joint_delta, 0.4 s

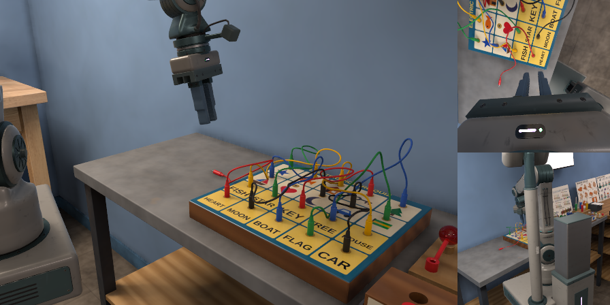R joints -70 -2 -78 117 -13 56 55, 446 -96 1026, 11 -18 -98, -83 -55 0, 18. Torso joints 437. Base. Camera 96 -759 1222, 48 81 -34, 86 -51 0

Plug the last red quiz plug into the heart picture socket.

R690672580446779556298506 B500500500
